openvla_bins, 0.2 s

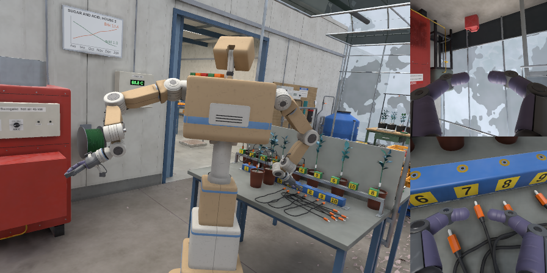R 591 335 1714, 66 58 47, 44 21 -87, 24, tips 0 -21 130, 0 20 130. L -582 157 1122, -88 46 -14, 25 20 -95, 25, tips 0 21 130, 0 -20 131. Base. Camera 625, 9 -98 -18

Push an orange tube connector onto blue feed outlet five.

133 141 134 130 128 125 49 128 128 128 128 128 128 128 128 128 128 128 128 50 128 128 128 128 128 128 128 128 128
